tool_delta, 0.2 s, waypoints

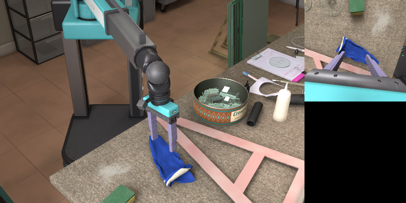R 27 924 1034, 7 99 -8, -64 10 76, 85. Camera 1817, -1 59 81, 100 1 0

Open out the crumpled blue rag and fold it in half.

R502489527508502517484
